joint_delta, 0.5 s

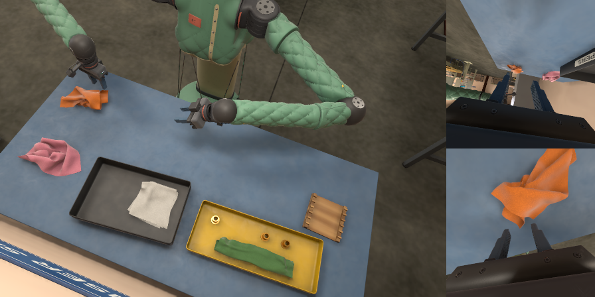R joints 106 71 -106 133 -87 86 69, 558 -324 80, 0 0 -100, -13 -99 0, 44. L joints 81 61 -77 127 115 -47 -33, 613 91 170, 1 -82 -58, 100 1 0, 45. Torso joints 546. Base. Camera 1150 373 1089, -45 -8 -89, -35 93 9

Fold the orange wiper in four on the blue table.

R486496489509483482550500 B500500500
